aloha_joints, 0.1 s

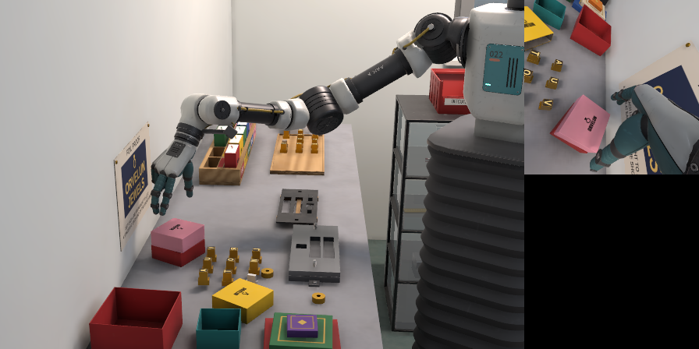R joints 34 45 63 48 -67 -28, 533 -588 134, 1 -10 -99, 99 10 0, 96, tips 15 -12 123, 24 106 124, 6 106 125, -10 40 66, -22 39 60. Torso joints 387. Base. Camera 1645 444 738, -77 -54 -34, -58 82 0
[0.595, 0.785, 1.103, 0.846, -1.169, -0.487, 1.00, 0.015, -0.012, 0.123, 0.024, 0.106, 0.124, 0.006, 0.106, 0.125, -0.010, 0.040, 0.066, -0.022, 0.039, 0.060, 0.387, 0.000, 0.000, 0.000]

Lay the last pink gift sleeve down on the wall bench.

[0.712, 0.750, 0.918, 0.826, -1.140, -0.615, 1.00, 0.015, -0.012, 0.123, 0.024, 0.106, 0.124, 0.006, 0.106, 0.126, -0.010, 0.040, 0.066, -0.021, 0.039, 0.059, 0.387, 0.000, 0.000, 0.000]
